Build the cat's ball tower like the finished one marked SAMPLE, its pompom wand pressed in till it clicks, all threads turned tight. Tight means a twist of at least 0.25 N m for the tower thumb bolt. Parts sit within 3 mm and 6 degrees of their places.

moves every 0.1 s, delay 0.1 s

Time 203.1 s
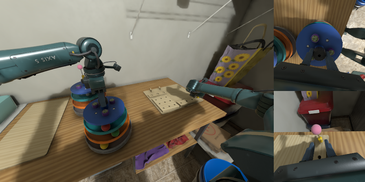C532 R615601394561564547560500420034e608547301 L459562327500600500527500404039e406517275

L501500499501555500500
L501500499501555500500
L501500499501556500500e500502501
L501500499501556500500
L501500499501555500500
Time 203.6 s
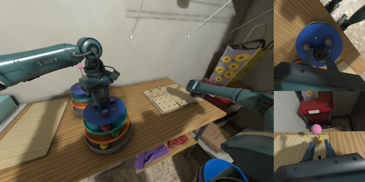C532 R615601394561564547560500420034e608547301 L459562327500600500434499425039e406521276

L501500499501555499500
L501500499500556499500
L501500499500556499500
L501500499500556499500
L501500499500555499500
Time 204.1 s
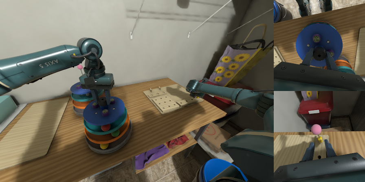C532 R615601394561564547560500420034e608547301 L459563327499600500401499513039e406524277

L501500499500544499500
L501500499500522499500
L501500499500506499500
hold
hold
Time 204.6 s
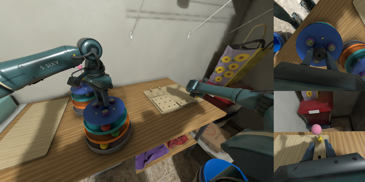C532 R615601394561564547560500420034e608547301 L459563327499600500419499559039e406525277

L501500499500500499511
hold
hold
hold
L500500500500494500500
L500500500500483500500
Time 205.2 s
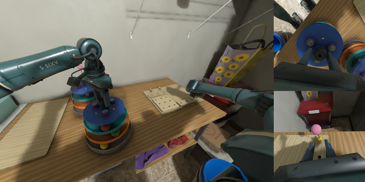C532 R615601394561564547560500420034e608547301 L459563327500600500419500559050e406526277

L500500500499470500500
L500500500499458500500
L500500500500450500500e500492498
L500500501500446500500
L500499500500445500500
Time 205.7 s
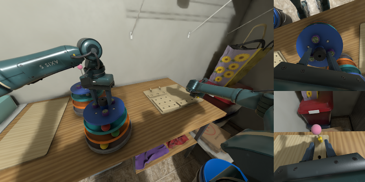C532 R615601394561564547560500420034e608547301 L459563326500600500400500505050e406524277

L500500500500445500500
L500500500500444500500
L500500500500445500500
L500500500500445500500
L500500500500445500500
